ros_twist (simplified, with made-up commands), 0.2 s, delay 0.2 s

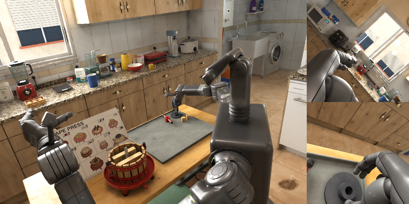R 456 -739 878, 1 0 -100, 54 -84 0, 50, tips 15 14 124, 24 79 125, 6 80 125, -10 40 66, -21 39 59. L 543 260 1354, 36 -93 1, -92 -36 -16, 96, tips 15 12 123, 21 -106 124, 4 -106 125, -13 -107 122, -28 -104 102. Base. Camera 13 671 1622, 37 -83 -41, -93 -36 -10

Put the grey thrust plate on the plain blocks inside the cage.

right_twist: {linear: {x: -0.004, y: 0.002, z: -0.068}, angular: {x: -0.02, y: 0.00, z: 0.00}}
right_gripper: {position: 0.050}
right_thumb: {thumb_x: 0.000, thumb_y: 0.000, thumb_z: 0.000}
right_index: {index_x: 0.000, index_y: 0.000, index_z: 0.000}
right_middle: {middle_x: 0.000, middle_y: 0.000, middle_z: 0.000}
right_ring: {ring_x: 0.000, ring_y: 0.000, ring_z: 0.000}
right_little: {little_x: 0.000, little_y: 0.000, little_z: 0.000}
left_twist: {linear: {x: 0.000, y: 0.000, z: 0.000}, angular: {x: 0.00, y: 0.00, z: 0.00}}
left_gripper: {position: 0.096}
left_thumb: {thumb_x: 0.000, thumb_y: 0.000, thumb_z: 0.000}
left_index: {index_x: 0.000, index_y: 0.000, index_z: 0.000}
left_middle: {middle_x: 0.000, middle_y: 0.000, middle_z: 0.000}
left_ring: {ring_x: 0.000, ring_y: 0.000, ring_z: 0.000}
left_little: {little_x: 0.000, little_y: 0.000, little_z: 0.000}
cmd_vel: {linear: {x: 0.000, y: 0.000}, angular: {z: 0.00}}
